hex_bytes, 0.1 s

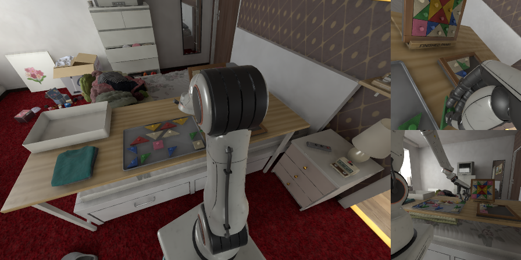R 53 633 648, 2 100 2, 67 -3 74, 5, tips 22 52 177, 33 79 178, 9 79 178, -14 59 85, -30 57 77. Base. Camera 728, 0 72 69, 100 0 0

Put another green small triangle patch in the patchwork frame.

76E902809800800800FFF800800800800800800800800800800800800800800800800800800
